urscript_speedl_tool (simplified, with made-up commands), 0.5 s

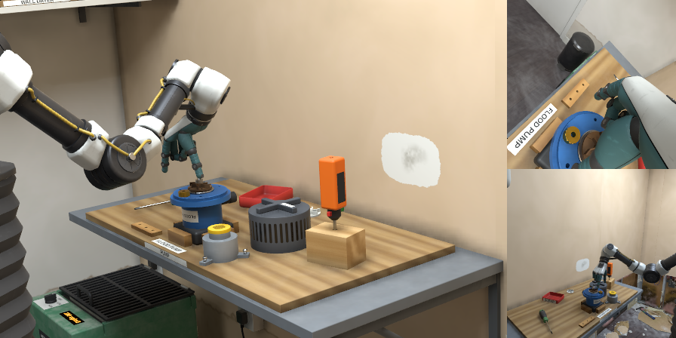R -197 447 1906, 0 100 0, -74 0 67, 72, tips 16 -12 123, 16 106 124, 6 44 76, -10 40 66, -21 40 59. Base. Camera 640, -2 23 97, 100 7 0

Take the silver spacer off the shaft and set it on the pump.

speedl(in_tool([-0.014, 0.001, 0.000, 0.00, 0.00, 0.00]), a=5)
rq_move(82)
set_thumb([-0.002, 0.015, 0.004])
set_index([0.000, -0.004, 0.001])
set_middle([0.000, 0.000, 0.000])
set_ring([0.000, 0.000, 0.000])
set_little([-0.001, -0.002, 0.002])
set_base([0.000, 0.000, 0.000])
